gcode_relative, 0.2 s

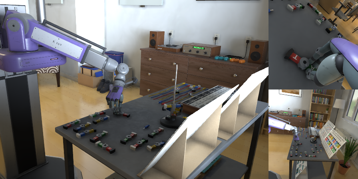R 487 260 16, 10 3 -99, 29 -96 0, 9, tips 16 38 121, 23 63 122, 6 61 123, -8 30 72, -17 30 63. Base. Camera 1295 -597 525, -60 74 -31, 77 64 3

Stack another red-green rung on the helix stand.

G91 G1 X0.1 Y1.2 Z9.3 A0.0 B0.0 C0.0 S0.0
M100 (thumb) -0.1 -2.2 1.2
M100 (index) 0.6 1.9 0.7
M100 (ring) 0.1 -0.7 -2.4
M100 (little) 0.3 -0.4 -1.7
